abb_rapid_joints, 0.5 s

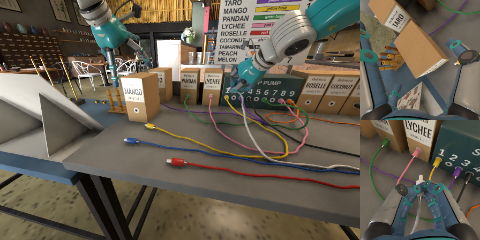R joints 96 64 -113 100 -136 32 38, 621 -291 131, 71 10 -69, -39 -77 -51, 5, tips 0 -2 120, 6 0 122, 0 17 123, -16 0 122. L joints 107 41 -103 84 -98 40 -38, 636 76 217, 59 -26 -76, -40 -92 0, 112, tips 0 63 123, 96 0 109, 0 -63 123, -96 0 109. Torso joints 444. Base. Head -9 28. Camera 167 -14 245, 88 -14 -46, -15 -99 0
T_ROB_R: MoveAbsJ [95.8,64.3,-112.5,99.9,-136.3,32.3,38.3], vmax, fine, tool0;
T_ROB_R: g_MoveTo 5.0;
T_ROB_R: Set_thumb [0.0,-1.7,120.3];
T_ROB_R: Set_index [6.1,0.0,122.2];
T_ROB_R: Set_middle [0.0,16.7,122.6];
T_ROB_R: Set_ring [-15.6,0.0,122.2];
T_ROB_L: MoveAbsJ [107.2,40.9,-103.4,83.8,-97.9,39.8,-38.0], vmax, fine, tool0;
T_ROB_L: g_MoveTo 112.0;
T_ROB_L: Set_thumb [0.0,62.8,123.1];
T_ROB_L: Set_index [96.2,0.0,108.6];
T_ROB_L: Set_middle [0.0,-62.6,123.1];
T_ROB_L: Set_ring [-96.1,0.0,108.7];
Set_torso [443.5];
Set_base [0.0,0.0,0.0];
Set_head [-8.8,27.6];

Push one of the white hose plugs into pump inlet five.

T_ROB_R: MoveAbsJ [89.2,67.1,-111.6,93.9,-142.2,39.7,51.4], vmax, fine, tool0;
T_ROB_R: g_MoveTo 0.0;
T_ROB_R: Set_thumb [0.0,22.3,98.3];
T_ROB_R: Set_index [-31.0,0.0,83.1];
T_ROB_R: Set_middle [0.0,-23.3,86.6];
T_ROB_R: Set_ring [22.5,1.0,89.2];
T_ROB_L: MoveAbsJ [107.2,40.8,-103.4,83.8,-98.0,39.7,-37.9], vmax, fine, tool0;
T_ROB_L: g_MoveTo 112.2;
T_ROB_L: Set_thumb [0.0,62.4,122.9];
T_ROB_L: Set_index [95.5,0.0,109.1];
T_ROB_L: Set_middle [0.0,-63.4,123.3];
T_ROB_L: Set_ring [-95.8,0.0,109.0];
Set_base [-0.2,0.0,0.0];
Set_head [-8.7,27.6];
